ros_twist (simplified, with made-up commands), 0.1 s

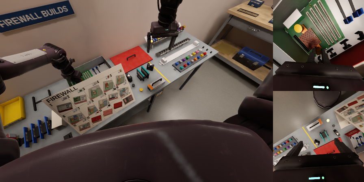R 536 -203 339, 0 0 -100, 0 100 0, 110. L 595 352 65, 0 0 -100, -25 -97 0, 21. Base. Camera 123 -10 664, 48 -8 -87, -17 -99 0

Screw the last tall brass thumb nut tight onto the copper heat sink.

right_twist: {linear: {x: 0.000, y: 0.000, z: 0.000}, angular: {x: 0.00, y: 0.00, z: 0.00}}
right_gripper: {position: 0.110}
left_twist: {linear: {x: -0.002, y: 0.003, z: -0.003}, angular: {x: 0.00, y: 0.00, z: -2.04}}
left_gripper: {position: 0.010}
cmd_vel: {linear: {x: 0.000, y: 0.000}, angular: {z: 0.00}}
